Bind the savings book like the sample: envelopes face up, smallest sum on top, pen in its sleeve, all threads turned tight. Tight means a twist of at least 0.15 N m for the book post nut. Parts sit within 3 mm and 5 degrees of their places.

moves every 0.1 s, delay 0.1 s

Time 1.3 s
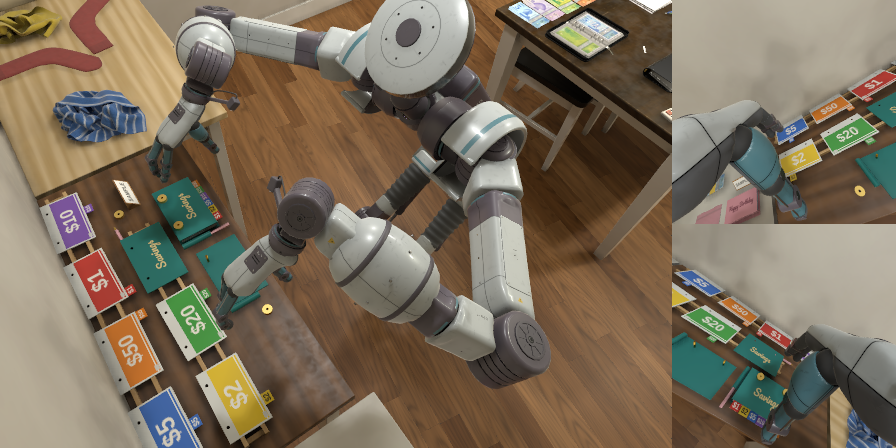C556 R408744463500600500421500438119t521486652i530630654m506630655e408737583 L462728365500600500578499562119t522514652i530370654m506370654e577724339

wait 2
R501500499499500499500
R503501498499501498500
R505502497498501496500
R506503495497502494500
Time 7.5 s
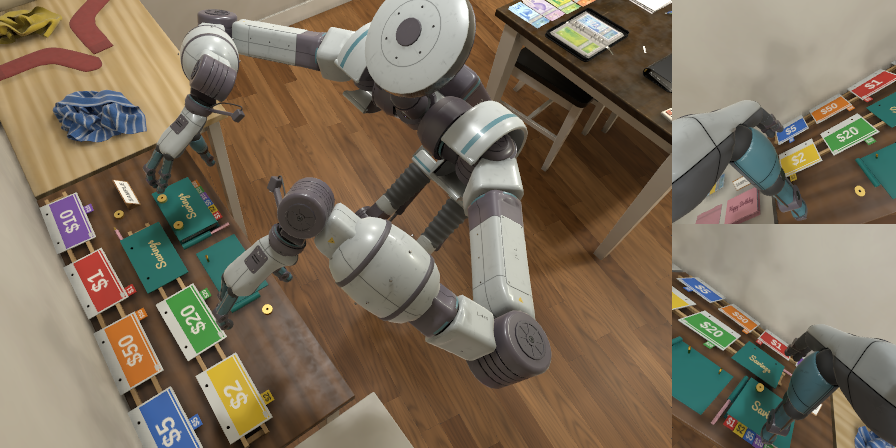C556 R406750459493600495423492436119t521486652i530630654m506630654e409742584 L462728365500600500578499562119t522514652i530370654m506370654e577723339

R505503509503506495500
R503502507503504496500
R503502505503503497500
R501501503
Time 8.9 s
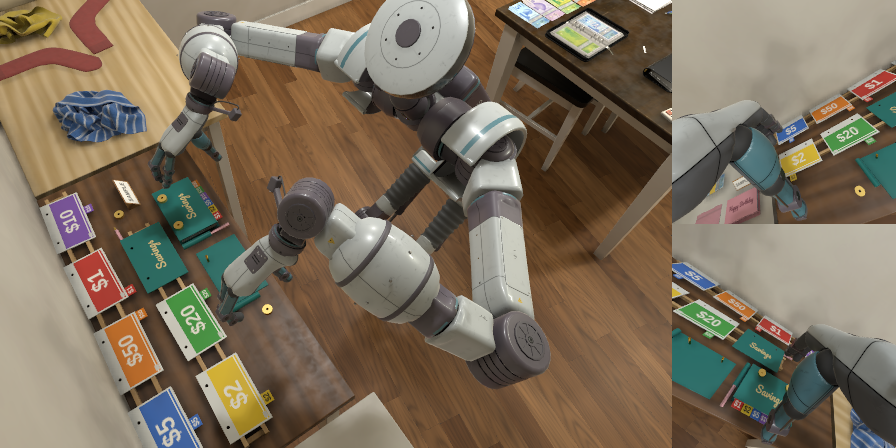C556 R408751463500600500419500442119t521486652i530630654m506630654e408742583 L462728365500600500578499562097t522514652i525371653m506421637e577724339

Lm503524457
hold
Lm500502494
hold
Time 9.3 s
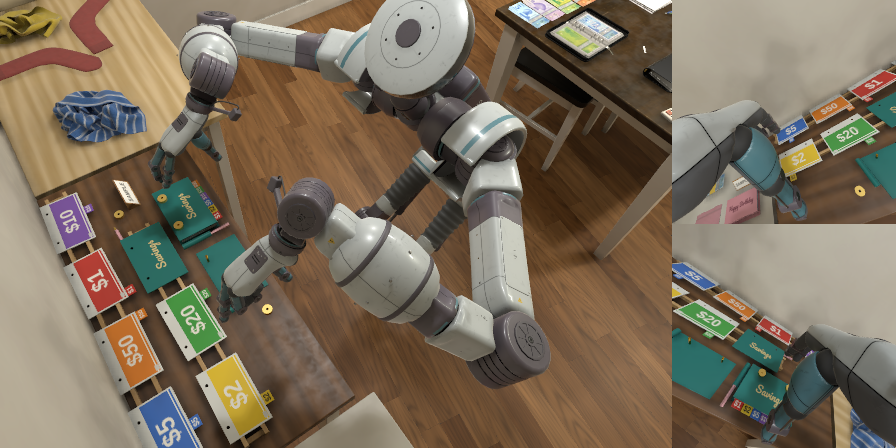C556 R408751463500600500419500442119t521486652i530630654m506630654e408742583 L462728365500600500578499562085t522514652i522371653m509445594e577724339

Lm500500499
Ri499500500m500492500
Ri496500500m500460493
Ri493500499m501433467
Ri493500499m502439446
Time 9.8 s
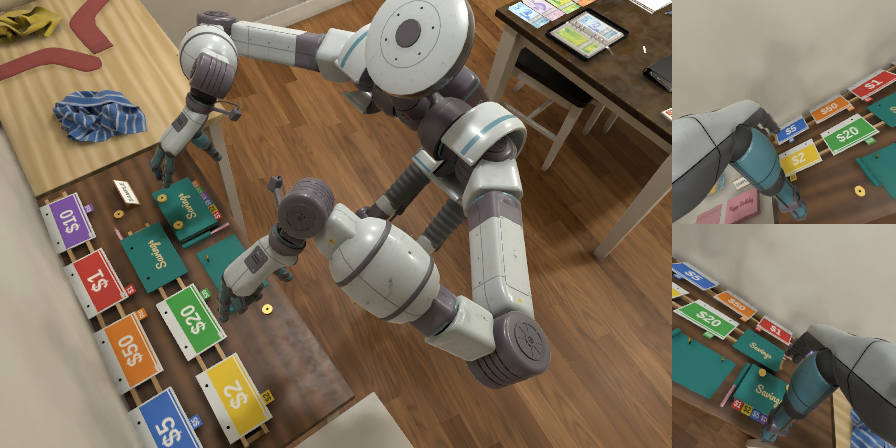C556 R408751463500600500419500442109t521486652i527629653m506602651e408742583 L462728365500600500578499562085t522514652i522371653m509445593e577724339

Ri497500500m499467453
Ri497502499m501490472
Ri498500500
Rm501500495
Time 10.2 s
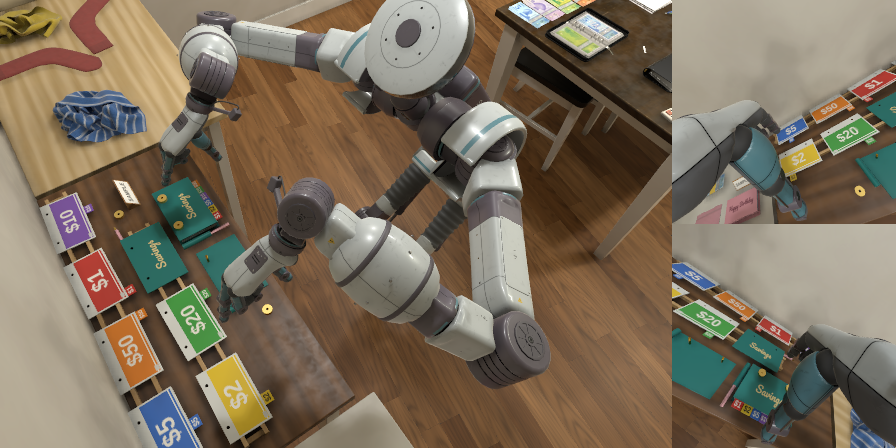C556 R408751463500600500419500442085t522486652i523629653m508555596e408742583 L462728365500600500578499562085t522514652i522371653m509445593e577724339

Ri499500500
hold
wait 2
R498503490t500503501i500497501 L498510495t500496501i500503501
R495507479t500506502i500494502 L496521489500501500500
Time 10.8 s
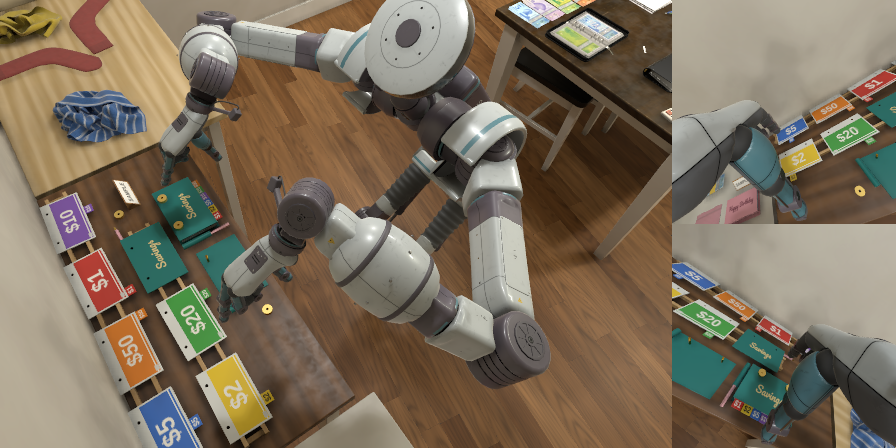C556 R407751463500600500419500442085t522486652i521629653m509555593e408742582 L462728365500600500578499562085t522514652i522371653m509445593e577724339

R491512466499501501500t500509501i500491501 L494535481
R488514457499501502500t500511501i500490501 L492543476500502500500e515520498
R487516451498500502500t500511500i500490500 L491549474e517521498
R487517448498500502500t500510500i500490500 L491551473500502501500e516523499
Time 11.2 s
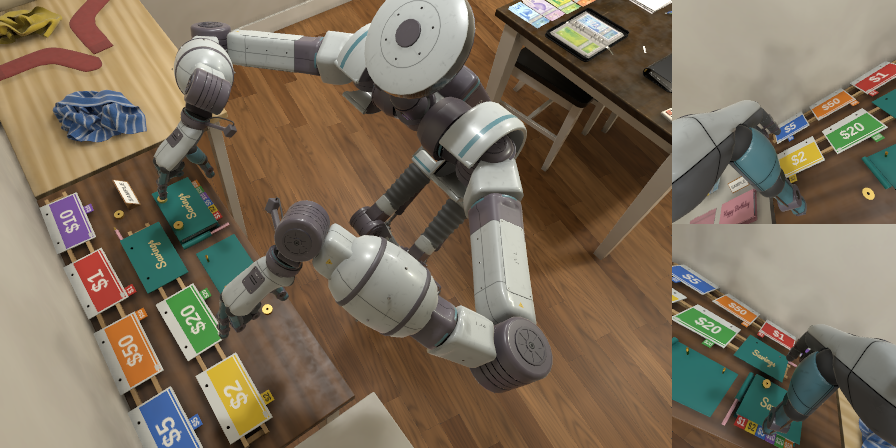C556 R404756449499600499418498443068t522498654i522618655m509555593e404746567 L459743357501600500579499561080t522510653i522373653m509445593e582732338

R487518448498500503500t500503500i500496500 L491553473500502501500e514524500
R486517447498500503500t500503500i500496500 L491552473e510522501
R486517447498500503500m500500499 L491549474499502500500e508519501
R486518447498500503500t500507500i500493500m500500497 L492545476e507519501
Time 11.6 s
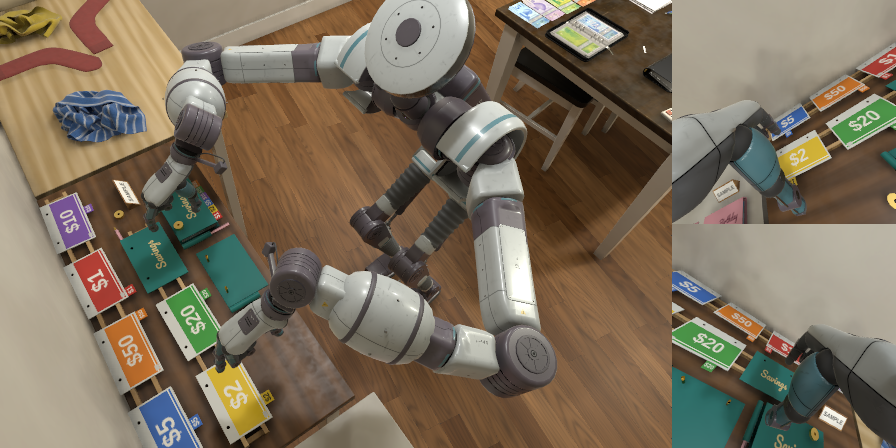C556 R399763428496600497418495443058t522504654i522610655m509555593e402750549 L456763346501600500581499559080t522510653i522373653m509445593e586740339

R486518447498500503500t499500500i500499500m500499500 L494535481e505515501
R486518447498500503500t499500500i500499500m500500501 L496525487500501501500e504510501
R486517447498500503500i500503500 L498513493e504504500
R487517447497500503500
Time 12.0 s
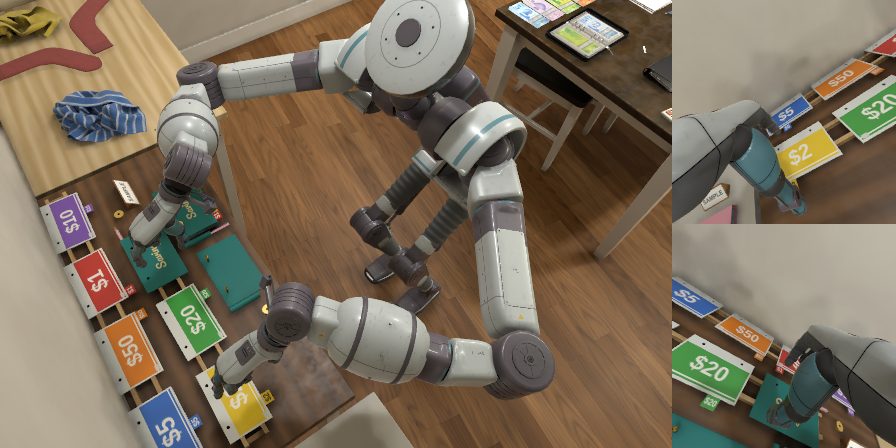C556 R394770406493600496418492443054t521506654i522607655m509554593e403753531 L454776339501600500582499557080t522510653i522373654m509445593e587745339

R487517447
R486517447497500503500e508506457 L499499501
R485517447e509503458
R486518449498500503500e510503459
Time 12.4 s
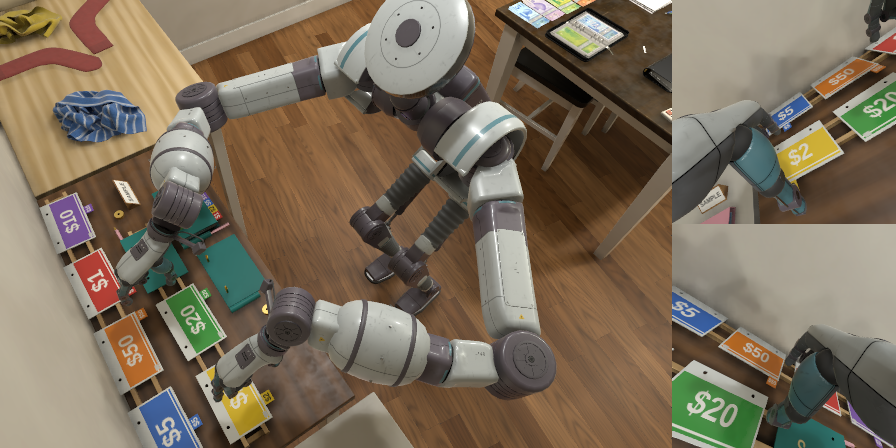C556 R389777385491599494419489443055t521506654i522609655m509555593e407756513 L454777339501600500582500557080t522510653i522374654m509445593e587744339

R488521454498500503500e511506463
R490524462e511508470
R492524474e509509481
R495520485e506509490
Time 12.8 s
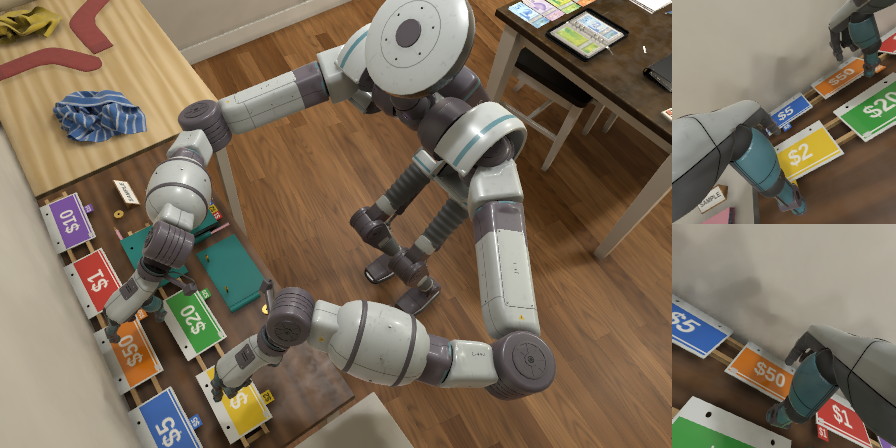C556 R384785367489599493419487443055t521506654i522609655m509555593e411758500 L454777339501600500582500558080t522510653i522373654m509445593e587744339

R498513494e503508497
Re500503501
hold
hold
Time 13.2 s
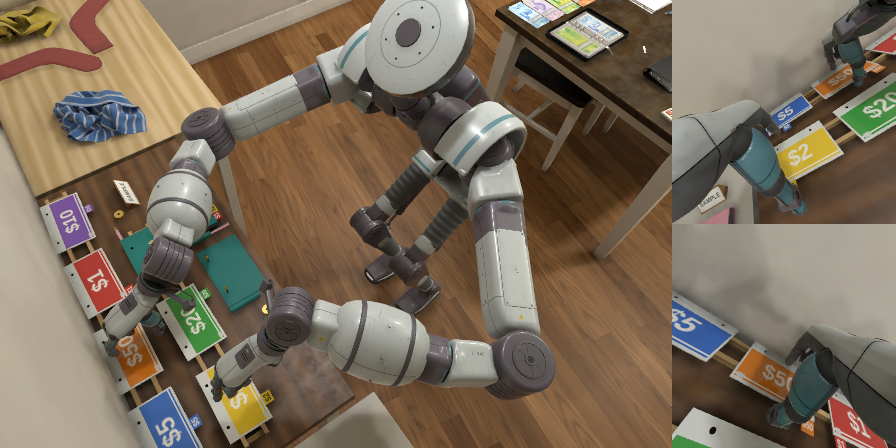C556 R384790365488599492419486443055t521506654i522609655m509555593e412759499 L454777339501600500582500557080t522510653i522373654m509445593e587745339

hold
R498508500499500500500
R497515501499500501500
R498517501
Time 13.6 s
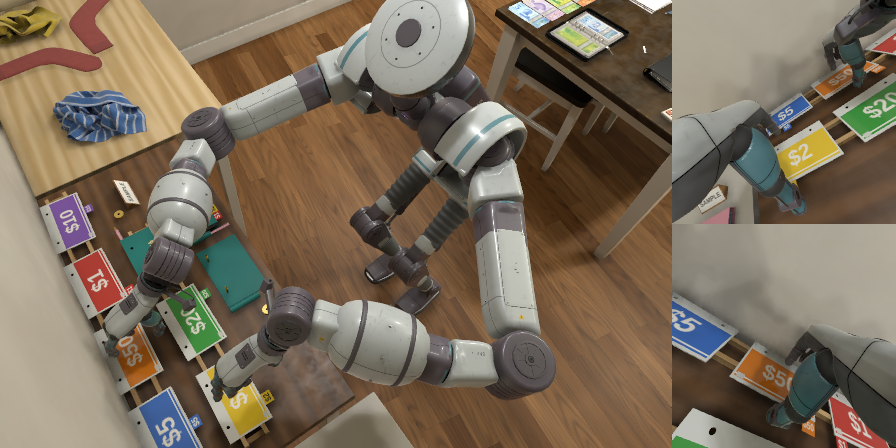C556 R383792365488599491419485443055t521506654i522609655m509555593e412761499 L454777339501600500582500557080t522510653i522374654m509445593e587745339

R500511501
R503506502
R506502504
R509501506
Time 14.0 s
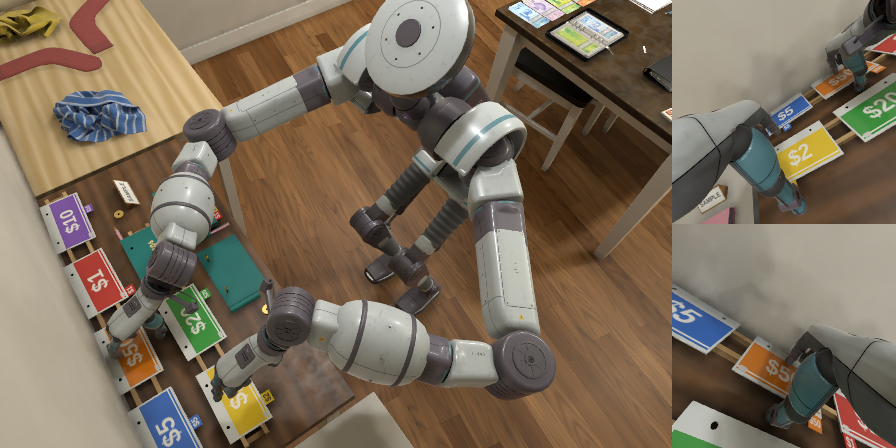C556 R384795366487599490419484443056t521506654i521611655m509555593e412763501 L454777339501600500582500557080t522510653i522373654m509445593e587745339

R510501507i500498500
R509501506
R508500504
R504495502t501500499i500498500e498495502
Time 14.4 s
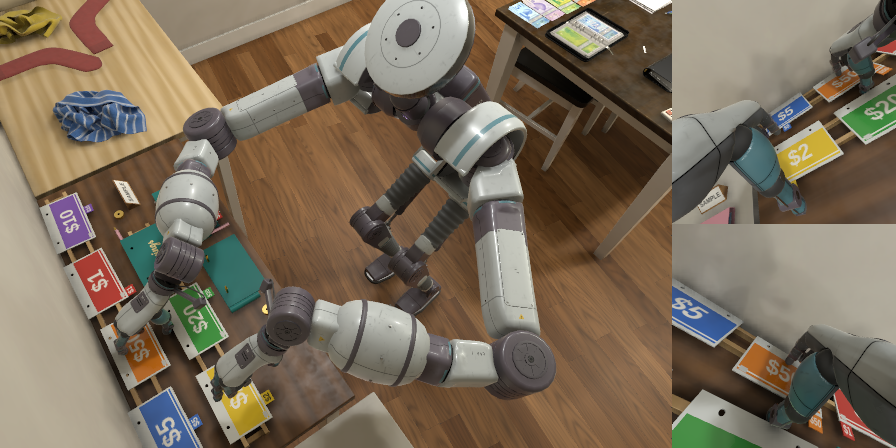C556 R388795368487599490419484444055t521506654i521610655m509555593e412764503 L454777339501600500582500557080t522510653i522374654m509445593e587745339

R500491500501500499500i500498500
R491490495503500496500
R485494490505500493500i500501500
R482496487505499491500i500501500
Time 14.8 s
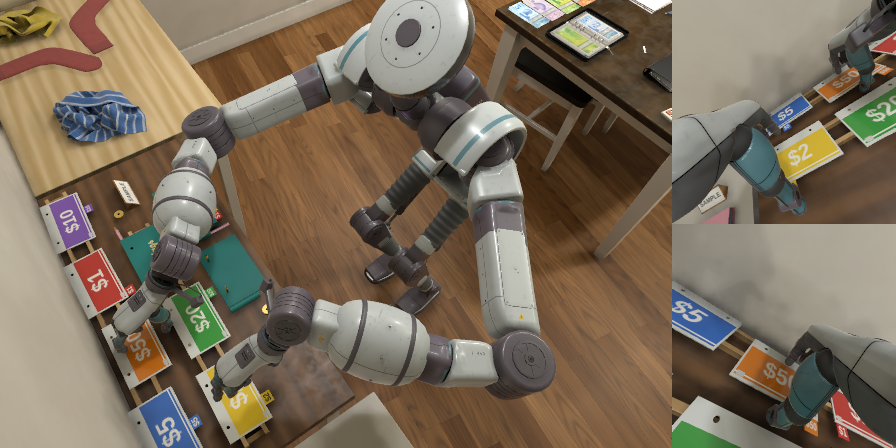C556 R385792367492599494418490443054t522507653i521608655m509555593e412760499 L454776339501600500582500557080t522510653i522373654m509445593e587745339

R483498487505499492500
R489498492503500495500
hold
hold
